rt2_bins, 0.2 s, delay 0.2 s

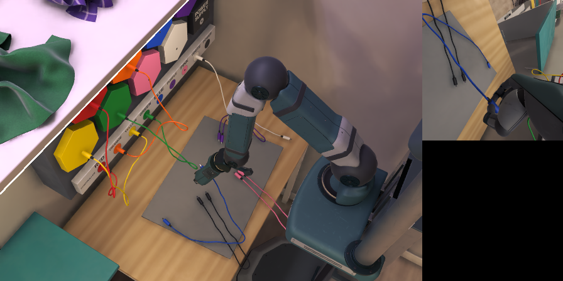R 479 47 199, 44 -52 -74, 34 85 -40, 0, tips 18 36 106, 18 57 108, 6 45 63. Base. Camera 95 682 1493, 27 -48 -83, -86 -51 1

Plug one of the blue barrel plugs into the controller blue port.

0 130 102 154 112 141 143 254 128 128 128 128 128 128 128 128 128 128 128 128
